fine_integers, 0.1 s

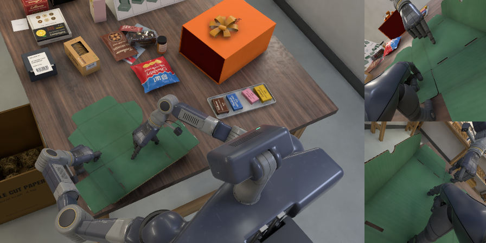R 528 -45 12, 1 0 -100, -5 100 0, 73, tips 16 -14 122, 15 106 123, 6 43 75, -10 40 66, -21 39 60. L 590 173 2, 1 -16 -99, -10 98 -16, 29, tips 16 -16 107, 16 -78 107, 6 -43 75, -10 -40 66, -21 -39 59. Base. Camera -179 476 1496, 41 -41 -82, -60 -80 10
52764,-4497,1222,-767,31325,-8,7345,1602,-1354,12188,1547,10633,12329,624,4348,7452,-1010,4009,6627,-2101,3891,6026,58972,17293,188,-1642,31234,-2466,2913,1624,-1640,10695,1598,-7759,10731,610,-4348,7458,-1000,-3999,6580,-2126,-3923,5914,0,0,0

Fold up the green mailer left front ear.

52429,-4736,-534,-914,31404,-390,5813,1279,-753,12291,1926,9123,12733,626,4350,7445,-1055,4025,6606,-2134,3878,6044,59211,15921,-178,-1651,31231,-2443,2912,1627,-1647,10698,1597,-7766,10729,611,-4349,7467,-1010,-4023,6630,-2104,-3918,5907,-5,-3,-1
